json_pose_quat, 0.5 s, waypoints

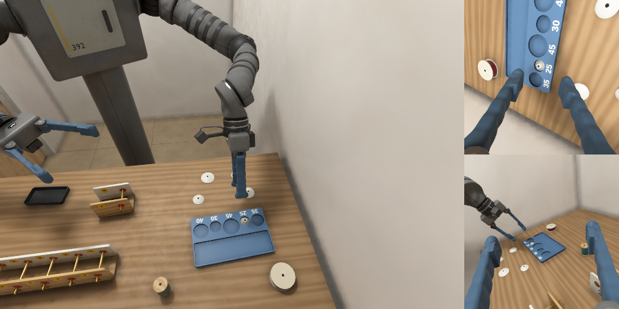R 489 -178 263, 82 57 -7, 57 -82 -4, 124. L 691 139 106, 41 -21 -89, -79 41 -46, 53. Camera 975 -108 644, -54 41 -74, 59 81 2
{"right": {"position": [0.489, -0.178, 0.263], "rotation": [0.219, -0.701, -0.208, -0.646], "gripper": 0.124}, "left": {"position": [0.691, 0.139, 0.106], "rotation": [0.127, -0.505, 0.830, -0.201], "gripper": 0.053}}

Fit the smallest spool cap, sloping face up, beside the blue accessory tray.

{"right": {"rotation": [0.218, -0.701, -0.207, -0.646]}, "left": {"position": [0.668, 0.142, 0.130], "rotation": [0.122, -0.506, 0.830, -0.200], "gripper": 0.070}}
